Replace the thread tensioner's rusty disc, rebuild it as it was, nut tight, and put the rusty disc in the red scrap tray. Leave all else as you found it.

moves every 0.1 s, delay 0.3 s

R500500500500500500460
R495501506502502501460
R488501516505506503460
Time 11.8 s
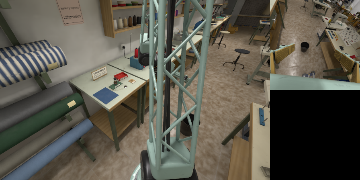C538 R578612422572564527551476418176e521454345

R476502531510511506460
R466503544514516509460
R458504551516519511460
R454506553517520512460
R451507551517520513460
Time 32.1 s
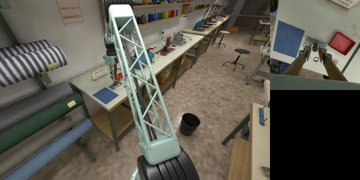C538 R452657501500600500550500587034e483508407

R500500500500510500500
R500500500500500500500
R500500500500492500500
R500500500500478500500
R500500500500464500500
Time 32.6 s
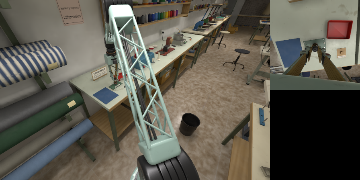C538 R452657501500600500583500556026e483508407

R500500500500458500490
R500500500500458500500
R500500500500458500500
R500500500500458500500
R500500500500458500500
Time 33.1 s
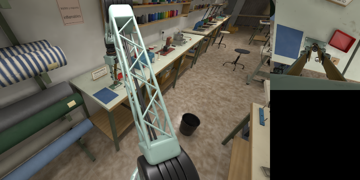C538 R452657501500600500544500590025e483508407

R500500500500458500500
R500500500500457500500
R500500500500457500500
R500500500500458500500
R500500500500458500500
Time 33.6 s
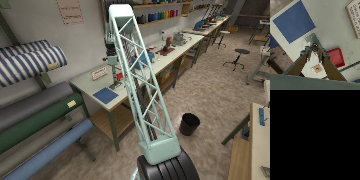C538 R452657501500600500471500596025e483508406

R500500500500458500500
R500500500500458500500
R500500500500458500500
R500500500500458500500
R500500500500457500500
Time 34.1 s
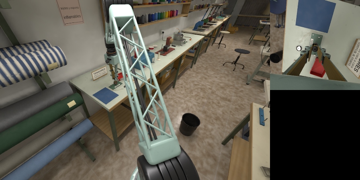C538 R452657501500600500413500549025e483508407

R500500500500458500500
R499500500500458500500
R499500500500458500500
R499500500500458500500
R500500500501458500500
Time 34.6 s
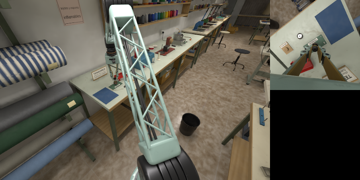C538 R452657501500600500403500476025e483508407

R500500500501457500500
R499500500500457500500
R499500500500458499500
R499500500500458500500
R499500500500458500500
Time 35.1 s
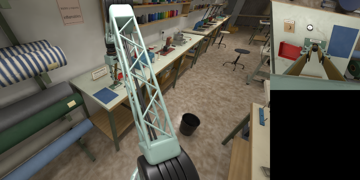C538 R452657501499600500446500416025e483508407

R499500500500458501500
R499500500500458500500
R500500500500457500500
R499500500500457500500
R499500500500458500500
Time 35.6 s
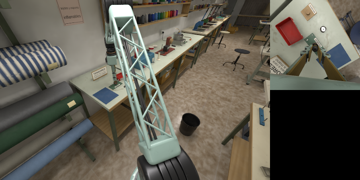C538 R452657501500600500518500402025e483508407

R499500500500458500500
R499500500500458500500
R499500500500458500500
R499500500500458500500
R500500500500457500500
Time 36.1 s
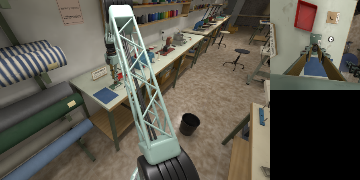C538 R452657501500600500581500441025e483508407

R500500500500465500510
R500500500500481500509
hold
hold
hold
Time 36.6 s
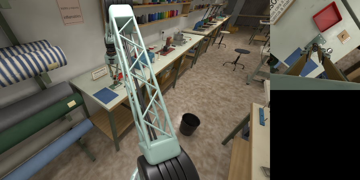C538 R452657501500600500600500506025e483508407

hold
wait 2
R500500500500517500500
R500500500500534500500
R500500500500542500500
R500500500500542500500
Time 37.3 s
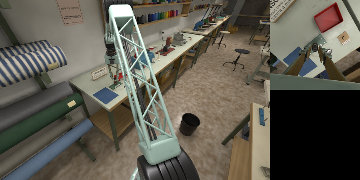C538 R452657501500600500600500505035e483508407

R500500500500542500500
R500500500500543500500
R500500500500543500500
R500500500500542500500
R500500500500542500500
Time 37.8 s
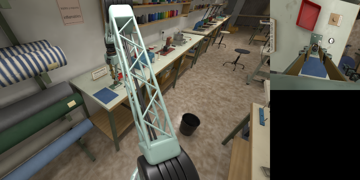C538 R452657501500600500577500436035e483508407

R500500500500542500500
R500500500500542500500
R500500500500542500500
R500500500500542500500
R500500500500542500500
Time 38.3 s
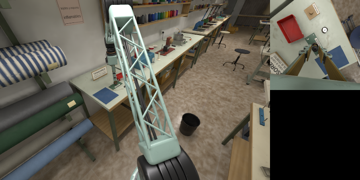C538 R452657501500600500512500401035e483508407

R500500500500542500500
R500500500500542500500
R500500500500542500500
R500500500500542500500
R500500500500542500500
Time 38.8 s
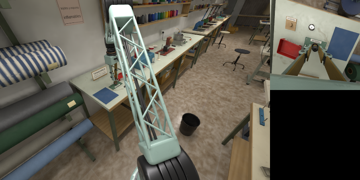C538 R452657501500600500441500419035e483508407

R500500500500542500500
R499500500500542500500
R499500500500542500500
R500500500500542500500
R501500500500542500500
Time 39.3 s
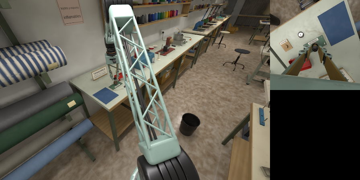C538 R452657501500600500402500482035e483508407

R500500500500542500500
R500500500500543500500
R500500500500542500500
R500500499500542500500
R500500500500542500500
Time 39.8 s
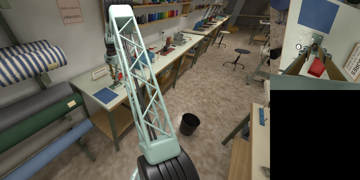C538 R452657501500600500416500554035e483508407

R500500500500542500500
R500500500500542500500
R500500500500542500500
R500500500500543500500
R500500500500543500500
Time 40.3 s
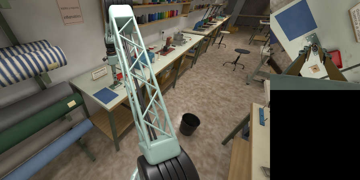C538 R452657501500600500476500597035e483508407

R500500500500542500500
R500500500500542500500
R500500500500542500500
R500500500500538500484
R500500500500524500500
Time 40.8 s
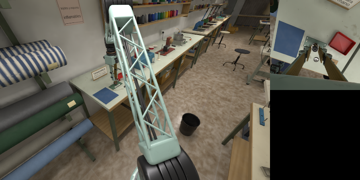C538 R452657501500600500550500587035e483508407

R500500500500510500500
R500500500500501500500
R500500500500492500500
R500500500500477500500
R500500500500464500500
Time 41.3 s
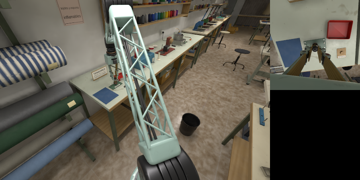C538 R452657501500600500583500556026e483508407

R500500500500458500490
R500500500500458500500
R500500500500458500500
R500500500500458500500
R500500500500458500500
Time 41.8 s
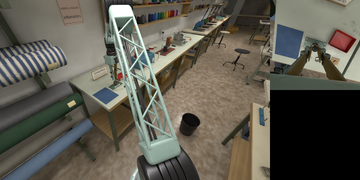C538 R452657501500600500544500590025e483508407

R500500500500458500500
R500500500500458500500
R500500500500457500500
R500500500500458500500
R500500500500458500500
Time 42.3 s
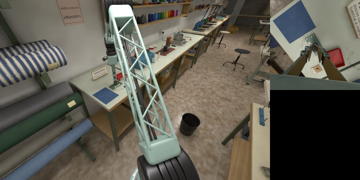C538 R452657501500600500471500596025e483508407

R500500500500458500500
R500500500500457500500
R500500500500457500500
R500500500500458500500
R500500500500458500500
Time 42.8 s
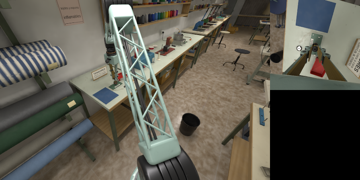C538 R452657501500600500413500550025e483508407

R500500500500458500500
R500500500500458500500
R499500500500458500500
R499500500500457500500
R499500500500457500500
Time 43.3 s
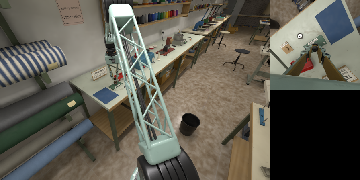C538 R452657501500600500403500476025e483508406

R500500500500458500500
R500500500500458500500
R499500500500458500500
R499500500500458500500
R499500500500458500500
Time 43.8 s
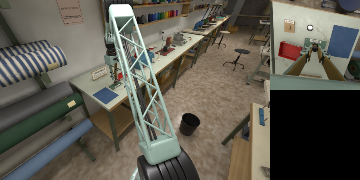C538 R452657501500600500446500416025e483508406

R499500500500458500500
R499500500500458500500
R499500500500457500500
R499500500500457500500
R499500500500458500500
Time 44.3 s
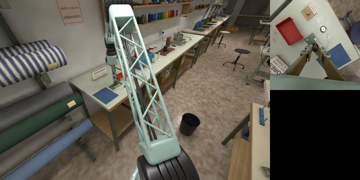C538 R452657501500600500518500402025e483508407

R499500500500458500500
R499500500500458500500
R499500500500458500500
R499500500500458500500
R499500500500457500500
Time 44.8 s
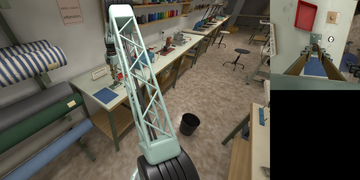C538 R452657501500600500581500441025e483508407

R499500500500465500510
R499500500500481500509
hold
hold
hold
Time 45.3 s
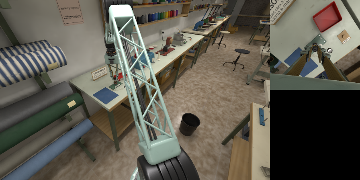C538 R452657501500600500600500506027e483508407

hold
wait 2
R501500500500517500500
R501500500500534500500
R500500500500542500500
R500500500500542500500
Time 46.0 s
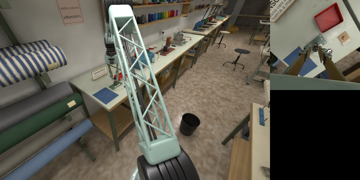C538 R451657501500600500600500505034e483508407

R500500500500542500500
R500500500500543500500
R500500500500543500500
R500500500500542500500
R500500500500542500500
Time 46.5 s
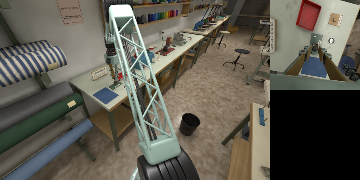C538 R452657501500600500577500437034e483508407

R500500500500542500500
R500500500500542500500
R500500500500542500500
R500500500500542500500
R500500500500542500500
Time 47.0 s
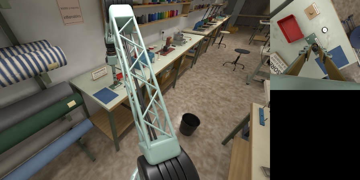C538 R452657501500600500512500401034e483508407

R500500500500542500500
R500500500500542500500
R500500500500542500500
R500500500500542500500
R500500500500542500500
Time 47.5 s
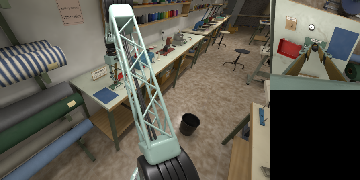C538 R452657501500600500441500419034e483508407

R500500500500542500500
R500500500500542500500
R500500500500542500500
R500500500500543500500
R500500500500543500500
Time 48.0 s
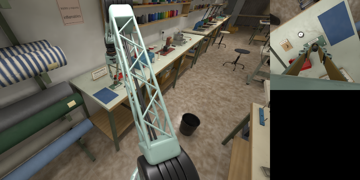C538 R452657501500600500402500482034e483508406

R500500500500542500500
R500500500500542501500
R500500500500542501500
R500500500500542500500
R500500500500542500500
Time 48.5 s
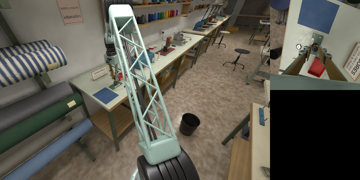C538 R452657501500600500416500555034e483508407

R500500500500542500500
R500499500500542500500
R499500500500542500500
R500500500500542500500
R500500500500542500500
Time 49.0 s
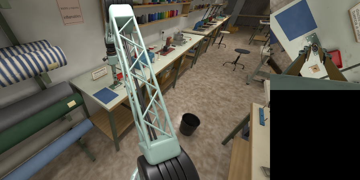C538 R452657501500600500476500597034e483508407

R500500500500542500500
R500501500500543500500
R500500499500543500500
R500500500500538500484
R500500500500524500500
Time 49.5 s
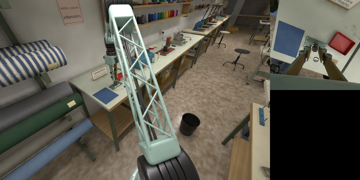C538 R452657501500600500550500587034e483508406

R500500500500510500500
R500500500500501500500
R500500500500492500500
R500499500500477500500
R500499500500464500490
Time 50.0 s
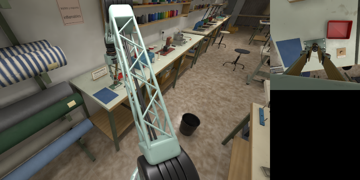C538 R452657501500600500583500556026e483508407

R500499500500458500500
R500499500500458500500
R500498500500458500500
R500498500500458500500
R500498500500458500500
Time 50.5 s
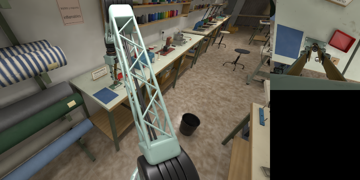C538 R452657501500600500544500590025e483508406

R500497500500458500500
R500497500500457500500
R500497500500457500500
R500497500500458500500
R500497500500458500500
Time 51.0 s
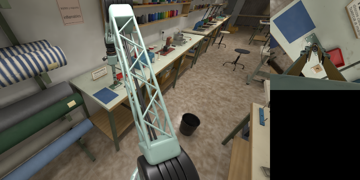C538 R452657501500600500471500596025e483508406

R500497500500458500500
R500497500500458500500
R500497500500458500500
R500497500500458500500
R500497500500458500500
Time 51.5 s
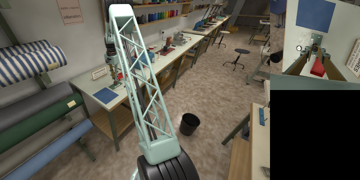C538 R452657501500600500413500549025e483508406

R500497500500458500500
R500497500500457500500
R500497500500457500500
R500497500500458500500
R500497500501458500500
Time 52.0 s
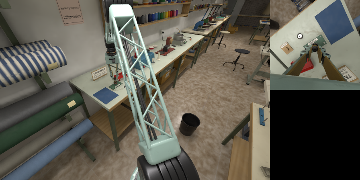C538 R452656501500600500403500476025e483508406

R499497500500458500500
R499497500500458500500
R499497500500458500500
R500497500501457501500
R500497500500457501500
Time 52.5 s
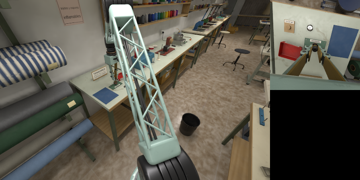C538 R452656501500600499446500416025e483508406

R499497500500458500500
R499497500500458500500
R499497500501458500500
R500497500500458500500
R499497500500457500500
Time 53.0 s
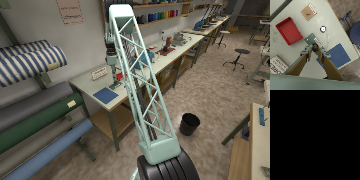C538 R452656501500600500518500402025e483508406

R499497500500457501500
R499497500500458501500
R500497500500458500500
R500500499500458500500
R500501499500458500500
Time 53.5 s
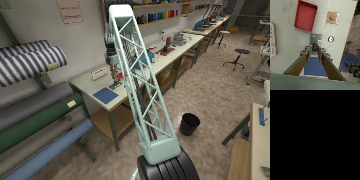C538 R452656501500600500581500441025e483508407

R500501499500465500500
R500500500500481500500
hold
hold
hold
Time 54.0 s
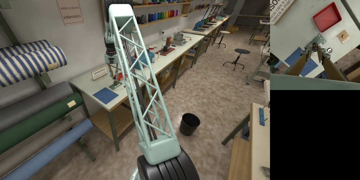C538 R452656501500600500600500506025e483508406

R500495500
R498489498
R488489490
R476496481
R465507473
R461515470
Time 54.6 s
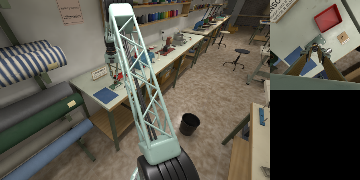C538 R451654501500600500600500507025e483507405

R461522469
R465525471
R474527479
R483530487
R492533495
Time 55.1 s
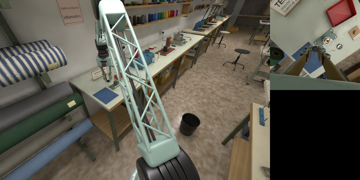C538 R435658488501600500600499507025e473504400

R497532498
R500520500
R501508500501500501517
R500500500
hold
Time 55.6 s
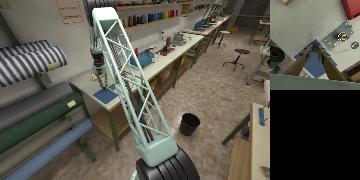C538 R427673481501600499600499507025e466511402

hold
R500500500
hold
hold
hold
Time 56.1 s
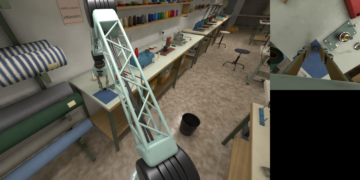C538 R427675481500600500600500507043e466512402

R500489500501500500500
R501477501503501500500
R505464504509503500500
R512461509514504500487
R522466515517505500500
R530474521518505499500
R532483523516505499500
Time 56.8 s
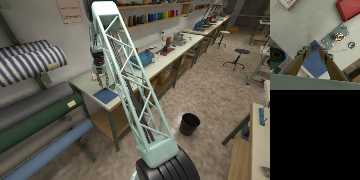C538 R428666483500600508600500504043e468505397

R531483522515505499500
R528485521514504499500
R524488518512504498500
R520491515511503498500
R515497512510503499500
